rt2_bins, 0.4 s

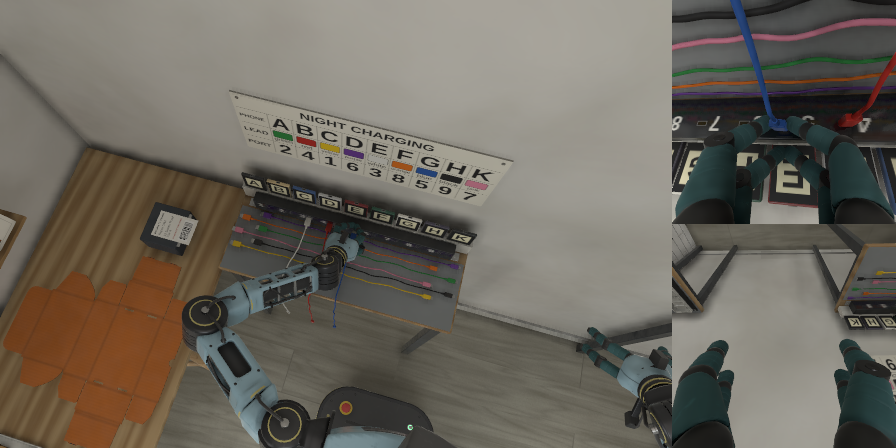R 391 -349 1229, 57 0 -82, 0 100 0, 112, tips 19 -66 131, 19 66 131, -19 66 131, -19 -66 131. L 584 237 914, 74 -12 -66, 14 99 -3, 11, tips 19 9 129, 19 -18 132, -19 -4 130, -19 7 130. Base. Camera 150 156 2227, 32 9 -94, 27 -96 0

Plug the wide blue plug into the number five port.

0 128 128 128 128 128 128 0 128 128 128 128 128 128 128 128 128 128 128 128 131 128 129 127 129 127 255 128 128 128 128 128 128 128 128 128 128 128 128 128 128 128
